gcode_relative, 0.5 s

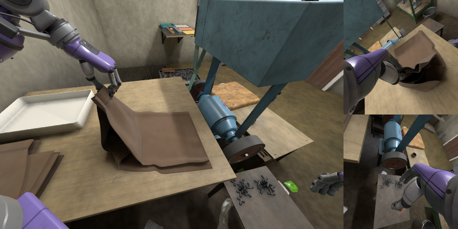R 373 -285 74, -26 -4 -97, 96 14 -26, 69, tips 15 4 124, 21 89 125, 4 89 126, -12 90 122. L 368 354 204, -11 15 -98, -60 78 19, 0, tips 18 -47 121, 20 -62 126, 5 -59 124, -13 -55 122. Base. Head 26 46. Camera 185 35 412, 63 30 -72, 43 -90 0

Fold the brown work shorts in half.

T1 G91 G1 X0.0 Y0.0 Z0.0 A0.0 B0.0 C0.0 S69.4
T2 G91 G1 X-36.3 Y46.1 Z-39.1 A-8.8 B-6.7 C0.4 S0.0
